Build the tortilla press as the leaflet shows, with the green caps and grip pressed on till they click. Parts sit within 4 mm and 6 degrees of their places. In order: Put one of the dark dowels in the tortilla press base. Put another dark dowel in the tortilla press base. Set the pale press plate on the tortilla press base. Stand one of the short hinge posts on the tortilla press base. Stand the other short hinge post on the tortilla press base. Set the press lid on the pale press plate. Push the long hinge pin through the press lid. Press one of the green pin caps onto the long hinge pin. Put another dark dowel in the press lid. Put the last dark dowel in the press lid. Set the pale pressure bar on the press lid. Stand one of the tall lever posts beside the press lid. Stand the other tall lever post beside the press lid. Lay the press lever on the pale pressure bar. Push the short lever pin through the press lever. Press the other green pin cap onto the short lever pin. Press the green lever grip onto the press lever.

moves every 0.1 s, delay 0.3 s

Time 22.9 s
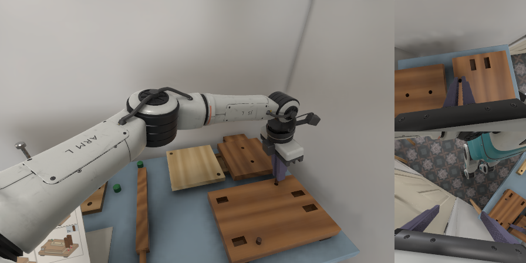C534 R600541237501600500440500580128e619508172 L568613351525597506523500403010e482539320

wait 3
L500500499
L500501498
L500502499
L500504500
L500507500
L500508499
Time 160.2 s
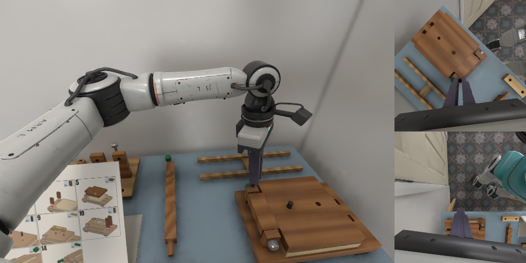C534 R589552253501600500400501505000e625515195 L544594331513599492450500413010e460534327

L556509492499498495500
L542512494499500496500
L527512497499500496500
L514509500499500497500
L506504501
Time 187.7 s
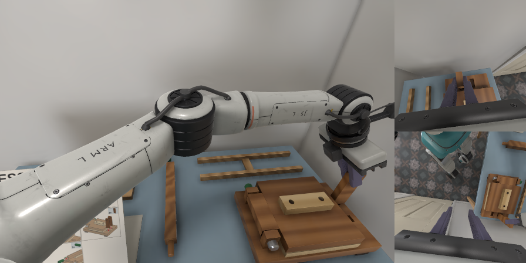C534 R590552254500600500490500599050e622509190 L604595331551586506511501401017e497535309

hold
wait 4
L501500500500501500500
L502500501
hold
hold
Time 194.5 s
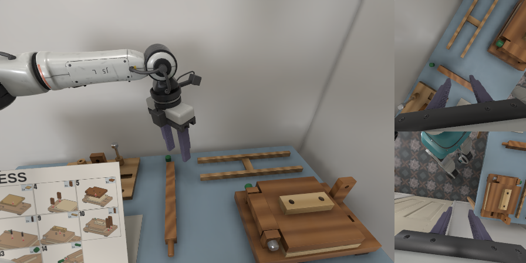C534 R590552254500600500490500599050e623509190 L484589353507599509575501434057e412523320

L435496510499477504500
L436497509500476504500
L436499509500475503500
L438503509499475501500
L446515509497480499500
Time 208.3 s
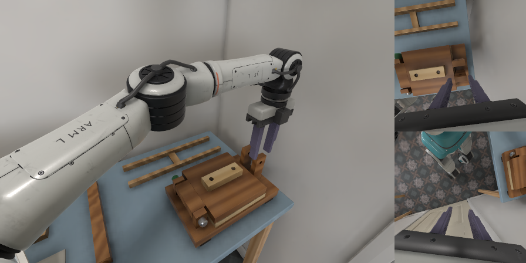C534 R590552254500600500490500599050e622509190 L549591356500600501586500551050e485528317

L441498490
L440502490
L440505490
L440507491
L441508491
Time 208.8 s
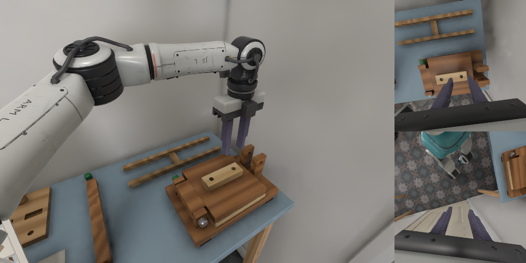C534 R590552254500600500490500599050e622509190 L525586353501600501587499550044e454522326

L441509490
L440510490
L441512491e450508479
L442513491499500501500
L443514491
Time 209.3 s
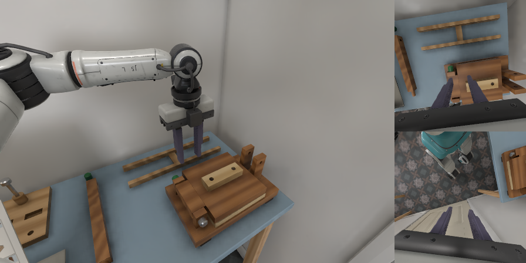C534 R590552254500600500490500599050e622509190 L492590348501600501587499550044e421524324

L443516490
L443518490
L444519491499499501500
L445522491
L447526491
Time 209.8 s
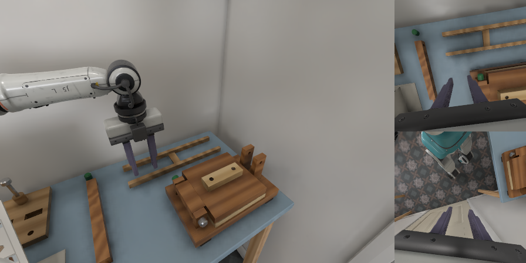C534 R590552254500600500490500599050e622509190 L461597343501600500587499550044e393532309

L450530491
L455534492500499501500
L466533494
L478527497e494507484
L489518498e497505492
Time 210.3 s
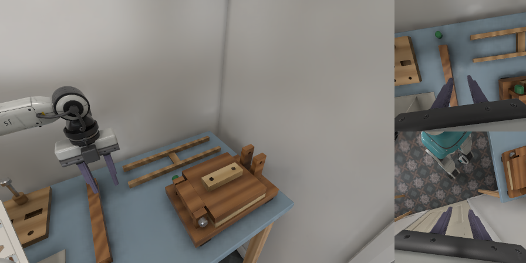C534 R590552254500600500490500599050e622509190 L431610338500600499586500551044e376542287

L496509499
L498503500
hold
hold
hold
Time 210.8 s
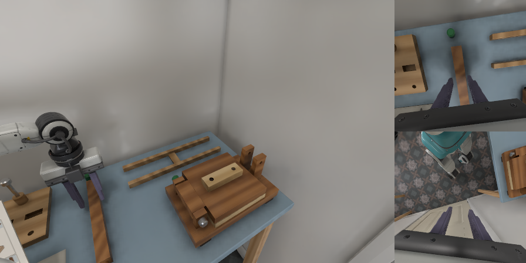C534 R590552254500600500490500599050e623509190 L420623336500600499586501551044e373545279

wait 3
L501503503501500499500
L501507505
L501513504
L500516501
L500512500
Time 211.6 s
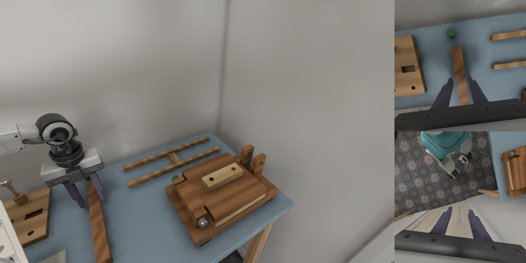C534 R590553254500600500490500599050e622509190 L420624337500600500586500551044e373544280

L500506500
hold
hold
L500500500500500500460
L500500500500500500460
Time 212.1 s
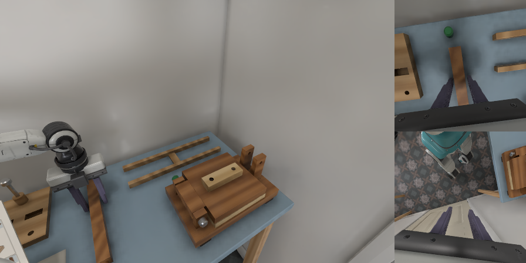C534 R590553254500600500490500599050e622509190 L420630338500600500586500551044e374544282

L500500500500500500460
hold
hold
L500500500500500500469
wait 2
L500490500
L502478500
L513466500499504499500
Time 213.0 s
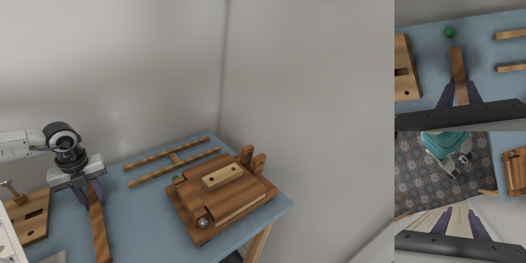C534 R590553254500600500490500599050e622509190 L420630338500600500586500551030e373544282

L525460500498509498500
L538461502498515498500
L547465504499519499500
L552471506500521499500
L554475507501521499500
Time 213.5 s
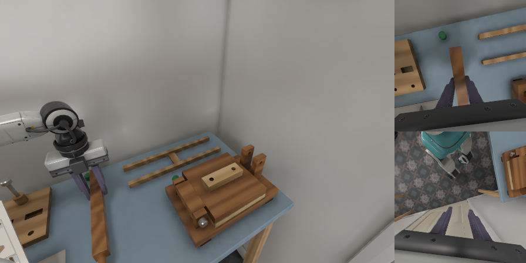C534 R590553254500600500490500599050e623509190 L428615338502600499590499543030e374543283

L555477508501521499500
L556480508501521499500e535480537
L557482508501521500500
L557483508502521500500
L558485508502522500500
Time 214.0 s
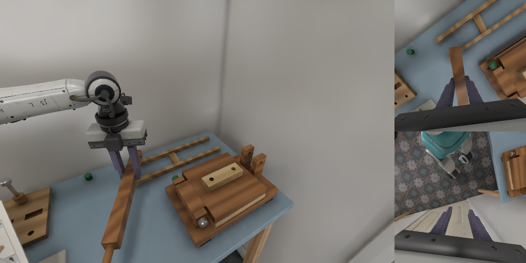C534 R590552254500600500490500599050e623509190 L457600341502600499600498504030e387536303

L557486509502522501500
L558488509503522501500
L558489508503522501500e556487517
L558490509503523502500e557488512
L558492509504524503500e560492508
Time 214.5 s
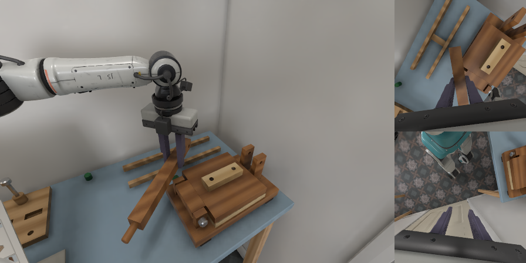C534 R590552253500600500490500599050e622509190 L488591346500600501593501464030e413526321

L557497509504525504500e562496504
L554500510504525505500
L541505508504520505500
L526508506503515504500
L513507505502509502500
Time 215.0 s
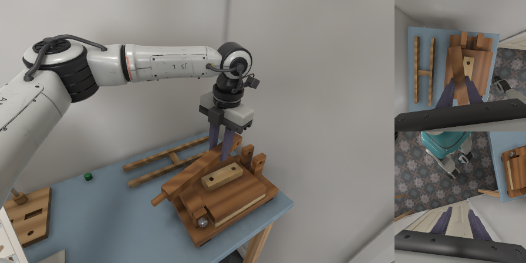C534 R590552254500600500490500599050e622509190 L520588350496600508567509426030e446521327

L506504503501504501500
hold
hold
hold
hold
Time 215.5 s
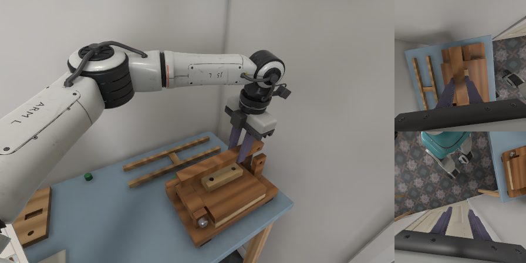C534 R590553253500600500490500599050e622509190 L531591352493599513550515415030e463523325

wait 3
L500500500500500501500
L500502499
L501504498
L501504497
L501503497
L501503497
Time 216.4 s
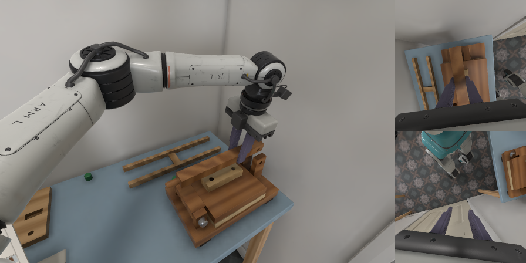C534 R590553254500600500490500599050e622509190 L531592352492599513550516415030e463523325

L501503498
L501504499499500500500
L500504500498500499500
L500503500497500499500
L499501500497500499500
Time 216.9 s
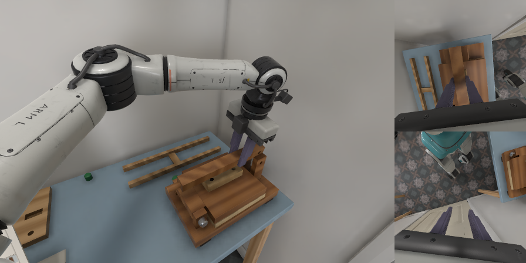C534 R590553254500600500490500599050e622509190 L531594351492599513550516415030e464524325

L500501500497500499500
L500501500497500498500
L500501500497500498500
L499501500498500499500
L499501501498500499500
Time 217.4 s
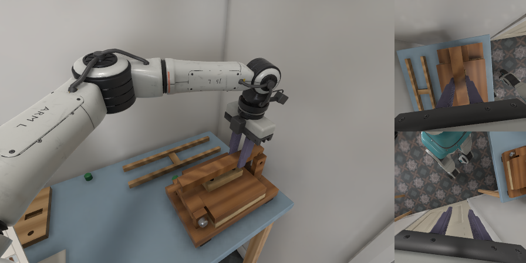C534 R590553254500600500490500599050e622509190 L531596351494600508551510414030e463526326

L500501501497500499500
L499501500497500499500
L500501499497500499500
L500501500497500498500
L500502500
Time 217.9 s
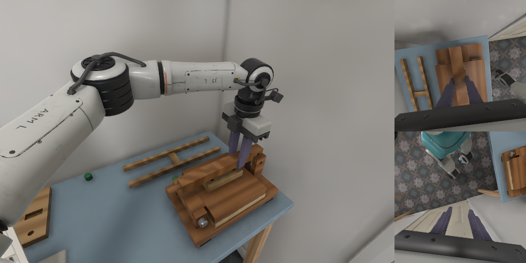C534 R590553254500600500490500599050e622509190 L531597352497600503551504414030e461527326

L499504500
L500505500
L500505500
L500505500
L500505500
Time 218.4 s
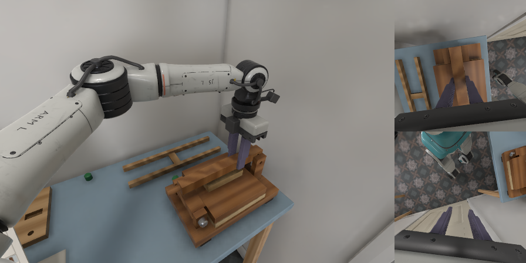C534 R590553254500600500490500599050e622509190 L531599352500600500551500414030e460529327

L500505500
L500505500
L499505499
L499505499
L499506500
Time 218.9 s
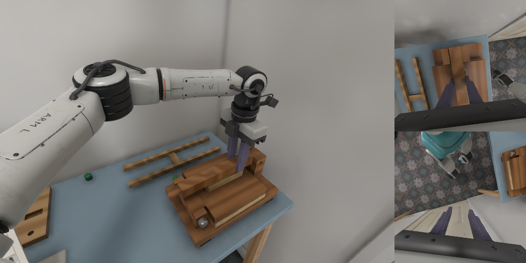C534 R590553254500600500490500599050e622509190 L531602352500600500551501414030e460530327

L500507500
L500500500
hold
hold
hold
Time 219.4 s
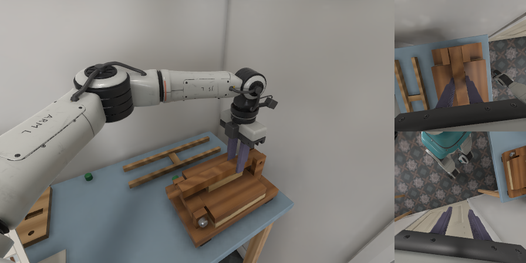C534 R590553254500600500490500599050e623509190 L531602352500600500551500414030e461531327

hold
hold
L500501500500500500510
L499501499500500500509
hold
L500500500
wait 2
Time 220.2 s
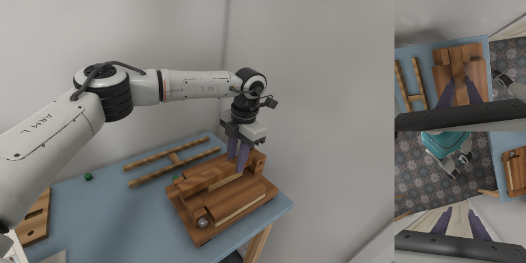C534 R590553254500600500490500599050e622509190 L531602352500600500551500414039e460531327

hold
L500500500
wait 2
L500481500
L500464501
L501463501
L500474500
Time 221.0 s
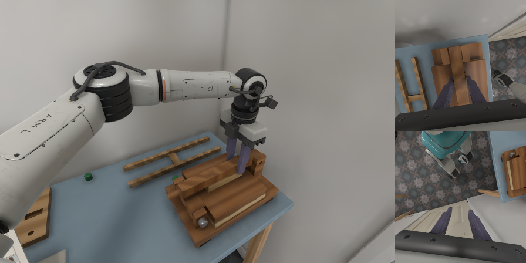C534 R590553254500600500490500599050e622509190 L531602352500600500551500414039e460531327

L500485500
L500492500
hold
hold
hold
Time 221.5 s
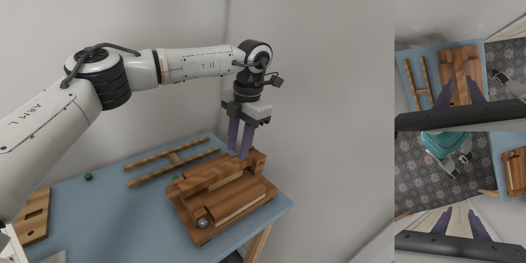C534 R590553254500600500490500599050e622509190 L531587352500600500551500414039e461524326

hold
B501500500
B510500500
B523500500
B532500500
B529500500
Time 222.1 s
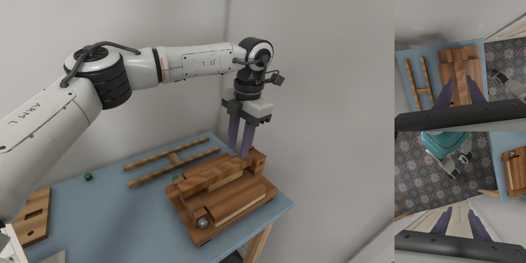C534 R590552254500600500490500599050e622509190 L531586352500600501551501414039e461524326

B516500500
hold
hold
hold
hold
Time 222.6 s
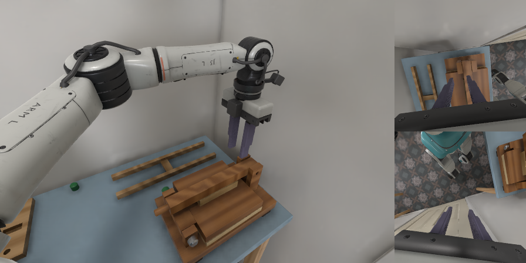C534 R590553253500600500490500599050e622509189 L531587352500600500551500414039e460523325

hold
hold
L485504497498499499500
L468509495495496498500
L453511494493489500500
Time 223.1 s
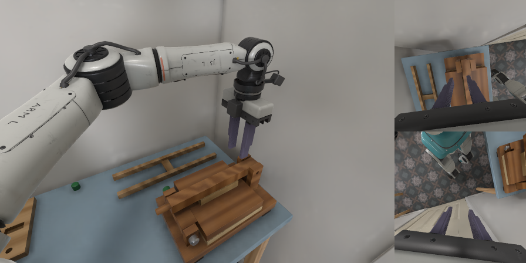C534 R590553254500600500490500599050e622509190 L531587352500600500551500414039e461524326

L445511492493483503488
L441511490494479507500
L439511490496477509500
L439510490498476511500
L439510490499476512500
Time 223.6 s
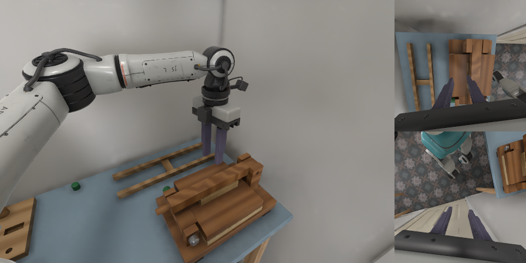C534 R590553254500600500490500599050e622509190 L509592349499600491567494426039e442526328

L439509490500476513500
L439509491502475513500e465500487
L439509491504475514500e467501486
L438509490505475515500e469503485
L438509491507475516500
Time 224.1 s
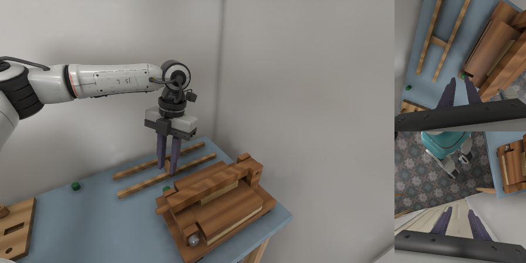C534 R590553254500600500490500599050e622509190 L476597343484598486592510463027e419528324

L438509491509475516500
L439509491510475516500
L439508491512475516500
L438508492514475517500
L439508492516475517500
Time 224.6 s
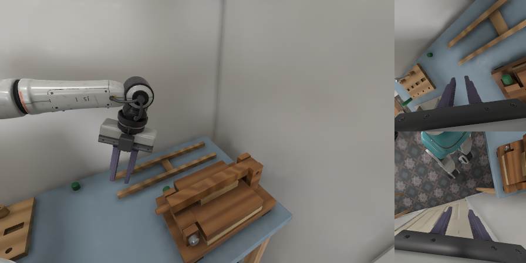C534 R590552254500600500490500599050e622509190 L442602338464593487592537513027e401531315

L440508491517477517500
L441507491518478517500
L442506492520479517500
L443506493521480516500
L444505492522481516500
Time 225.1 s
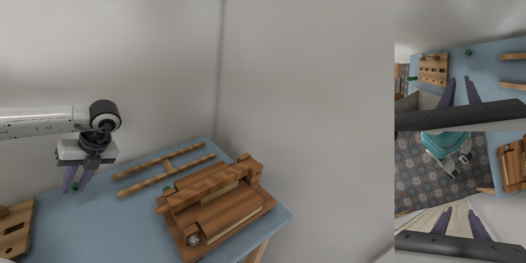C534 R590552254500600500490500599050e622509190 L408607334443582491560549563027e386537302

L444504492523482516500
L444502493524483516500
L446500493524485515500e489498478
L456498494520489512500e493495483
L468497496514492509500
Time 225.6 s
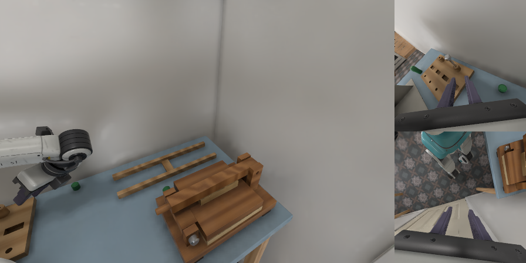C534 R590552254500600500490500599050e622509190 L377610330423564497518527595027e376543286

L482498498508495506500
L492500499504498503500
L497500500
hold
L500500500
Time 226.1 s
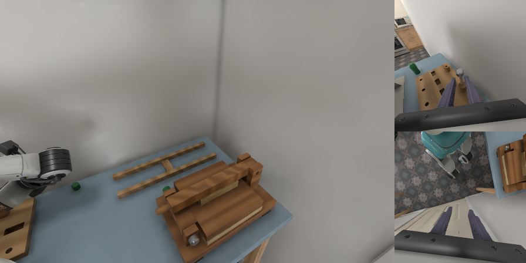C534 R590553254500600500490500599050e623509190 L359609327414550499499501600027e372542278

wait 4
L495503501
L491506501
L489507501
L491506501500501500500
L494504501
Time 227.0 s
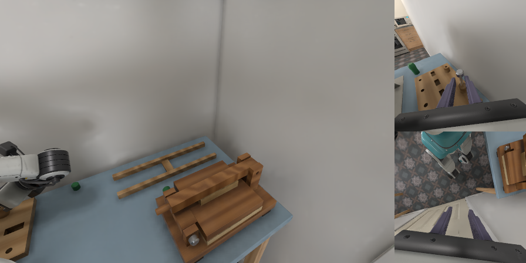C534 R590553254500600500490500599050e622509190 L357609328413550499499500600027e372542278

hold
hold
L500500500500500500472
hold
hold
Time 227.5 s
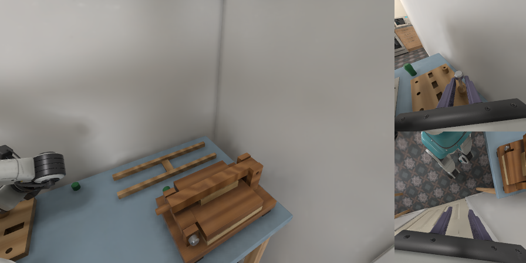C534 R590553254500600500490500599050e622509190 L353612328413550500500500600027e372541277

hold
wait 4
L500492500
L500484500
L500480499
L502480496498500499500e497495491
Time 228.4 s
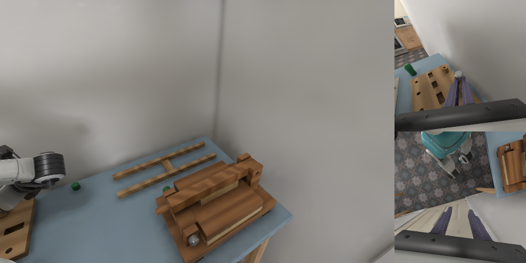C534 R590553254500600500490500599050e622509190 L353612328413550500500500600009e372541277

Re500498499 L512486484491501495500e498489492
L522492470483503491500e499484491
L530494461476506487500e499483490
L536495459473508484500e500483492
L539495463473510482500e501482495
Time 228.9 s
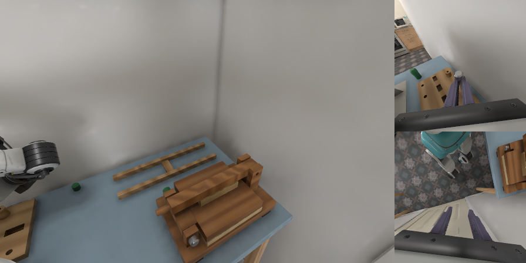C534 R590553254500600500490500599050e623509190 L356604325416553497501506600009e370539272

L541495468474512481500e502482498
L543495472475515481500e503483502
L546495476477517481500e503485505
L548495481479518480500e505488510
L551496485481520479500e505491512
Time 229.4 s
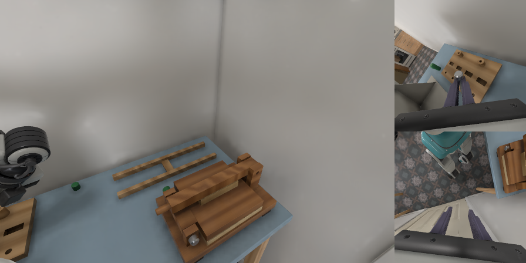C534 R590552254500600500490500599050e622509190 L375600305432571481525547585009e370529268

L554497489483522479500e505500518
L556497492485524480500
L559497496487525480500
L561498499489526481500
L560498501491526482500
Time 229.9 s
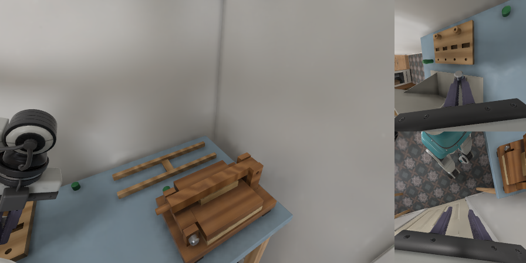C534 R590552254500600500490500599050e622509190 L401597295451583474570555546009e372524273

L560499503493526483500
L561499505495527484500e534530549
L563499506497528486500e542520550
L564499508499528487500e548508547
L563501509499528488500e548497540
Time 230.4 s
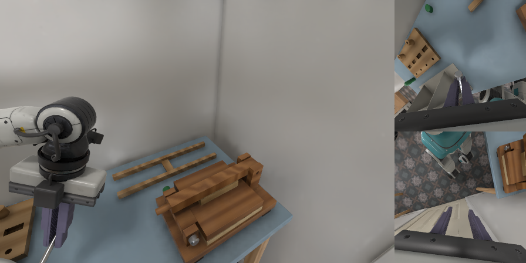C534 R590552254500600500490500599050e622509190 L433596294469592477595531495009e381542295

L563501511501528489500e550487535
Re500503500 L563501512502528490500e551478529
L562501514503529492500e552479524
L562501515504529493500e554481518
L562503515505529494500e555484513
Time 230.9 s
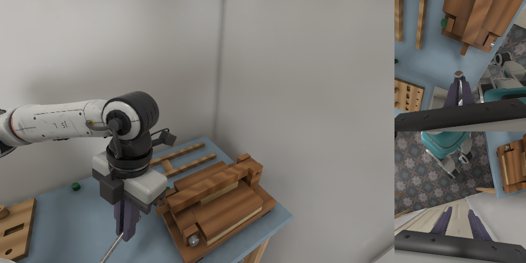C534 R590552254500600500490500599050e622509190 L467596299480597488583510445009e408544319

L562503516506530495500e555490508
L562503517507531496500e554495504
L560504517508530498500
L541502512506520499500
L516501505502508499500
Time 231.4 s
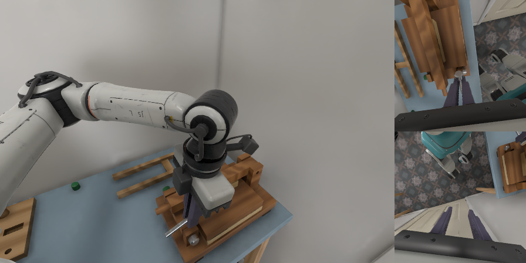C534 R590552254500600500490500599050e622509190 L501596306488599504542509410009e438535329

hold
L500501501
L502501501500501500500
L520501507504511501500
L543503515508523503500
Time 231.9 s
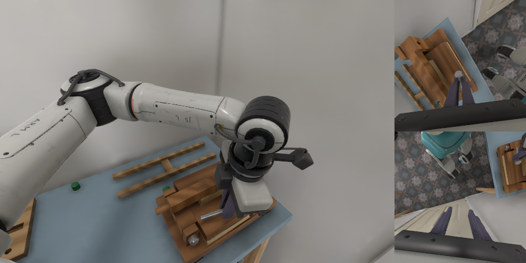C534 R590552254500600500490500599050e622509190 L518598311492599515513516402009e453534329

L553504519510530505500
L552504520511532506500
L546504520512531507500
L541504520513530508500
L533504519513528509500
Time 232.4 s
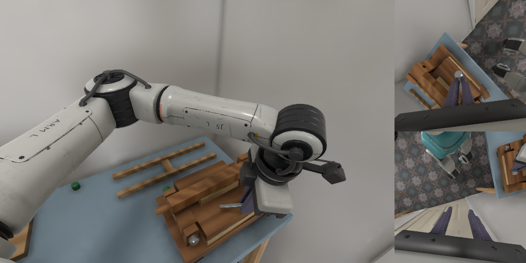C534 R590552254500600500490500599050e622509190 L533599316493596526484524404009e467533326

L524503517512525509500
L515502514510519508500
L509501510507514507500
L505501507505510505500
L503501505504507504500
